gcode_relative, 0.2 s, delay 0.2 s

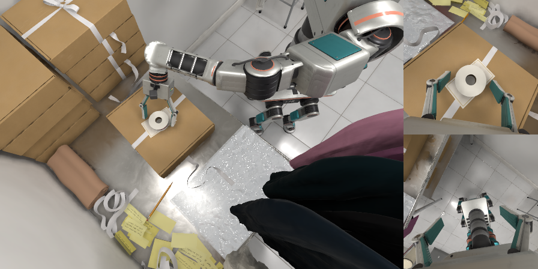R 343 5 315, 0 0 -100, 0 -100 0, 144. L 745 381 106, 18 50 -85, 94 -35 0, 108. Camera 568 729 946, 1 -30 -95, -100 7 -3

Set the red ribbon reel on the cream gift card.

T2 G91 G1 X-0.8 Y-1.2 Z21.3
